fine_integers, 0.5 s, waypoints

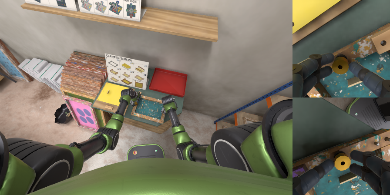R 449 -200 57, -16 11 -98, -81 55 20, 25, tips 0 -20 145, 12 23 147, -12 20 146. L 544 54 56, -4 7 -100, 55 -83 -8, 24, tips 0 21 145, 12 -20 146, -12 -21 146. Base. Head -5 62. Camera 98 -6 987, 47 -4 -88, -8 -100 0
44916,-19965,5736,14297,-26802,-2645,2453,0,-2027,14465,1152,2265,14693,-1151,2007,14636,54372,5446,5604,-29347,-8797,264,2414,0,2080,14464,1152,-1958,14635,-1152,-2130,14622,0,0,0,-811,10789

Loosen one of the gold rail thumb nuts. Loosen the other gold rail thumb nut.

44528,-20155,5711,-2581,-31308,-3034,3099,0,-2408,14573,1151,2338,14692,-1152,2256,14637,54055,5300,5602,-29526,8645,-272,3042,0,2412,14564,1151,-2256,14633,-1152,-2286,14625,-6,10,5,-802,10791
